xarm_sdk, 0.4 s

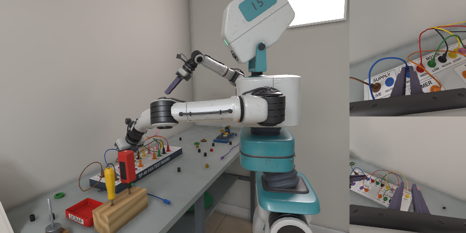R 545 -339 1234, 71 1 -71, 1 -100 0, 24. L 702 -9 936, 61 -37 -71, -52 -86 0, 11. Base. Camera 115 989 1324, 28 -94 -17, -96 -28 -6
right.set_servo_cartesian([545.3, -339.4, 1234.1, -179.7, -44.8, 0.6])
right.set_gripper_position(159)
left.set_servo_cartesian([702.3, -9.3, 936.3, 180.0, -45.1, -31.0])
left.set_gripper_position(73)
base.move(0.0, 0.0, 0.0)

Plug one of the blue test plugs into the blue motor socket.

right.set_servo_cartesian([545.2, -339.4, 1234.1, -179.7, -44.8, 0.6])
right.set_gripper_position(162)
left.set_servo_cartesian([701.3, -9.4, 929.0, 179.9, -45.1, -31.0])
left.set_gripper_position(0)
